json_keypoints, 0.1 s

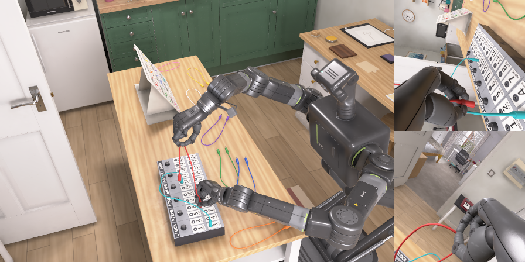R 692 22 405, 31 6 -95, 93 17 31, 0, tips 17 40 107, 19 51 108, 7 45 63, -11 43 56, -22 42 51. L 662 63 164, 59 -23 -77, 10 97 -21, 0, tips 14 -39 124, 26 -57 127, 6 -49 124, -10 -43 56, -22 -42 51. Base. Camera 887 928 1213, -20 -75 -63, -95 31 -6
{"right": {"points": [655.0, 15.4, 519.3, 682.5, 20.4, 402.1, 701.2, 23.8, 408.4], "thumb": [17.4, 39.8, 107.3], "index": [19.1, 51.2, 108.3], "middle": [6.7, 44.8, 62.6], "ring": [-10.5, 42.5, 56.0], "little": [-21.9, 41.7, 50.6]}, "left": {"points": [591.2, 90.6, 256.1, 663.3, 72.6, 161.4, 661.3, 53.2, 165.7], "thumb": [13.6, -38.7, 123.9], "index": [25.8, -56.7, 126.6], "middle": [5.8, -49.2, 123.5], "ring": [-10.1, -43.1, 56.0], "little": [-21.8, -41.6, 50.9]}, "base": [0.0, 0.0, 0.000]}

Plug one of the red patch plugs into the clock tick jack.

{"right": {"points": [680.5, 13.7, 499.9, 711.0, 19.1, 383.5, 730.0, 22.4, 390.5], "thumb": [20.6, 61.3, 91.6], "index": [24.3, 31.3, 92.1], "middle": [6.7, 44.8, 63.0], "ring": [-10.7, 42.7, 55.8], "little": [-21.5, 41.7, 50.5]}, "left": {"points": [617.2, 90.5, 237.5, 689.6, 70.3, 143.4, 687.9, 51.0, 148.3], "thumb": [16.7, -52.4, 119.0], "index": [22.2, -45.0, 122.5], "middle": [5.6, -46.0, 122.0], "ring": [-9.8, -43.0, 55.3], "little": [-21.4, -41.5, 50.8]}, "base": [-0.1, 0.0, 0.000]}
